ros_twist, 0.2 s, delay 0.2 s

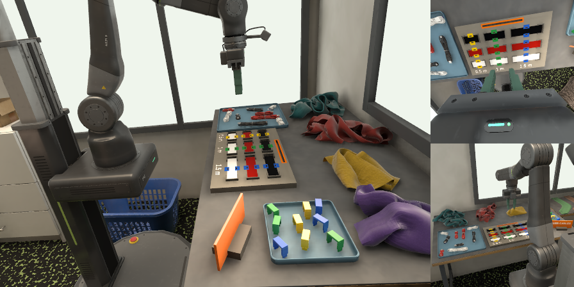R 511 -6 228, 0 -1 -100, -4 -100 1, 30. Base. Camera 510 -841 433, -10 90 -41, 99 6 -11

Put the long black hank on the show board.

twist: {linear: {x: 0.034, y: 0.195, z: -0.111}, angular: {x: 0.00, y: 0.00, z: -0.08}}
gripper: {position: 0.030}
cmd_vel: {linear: {x: 0.000, y: 0.000}, angular: {z: 0.00}}
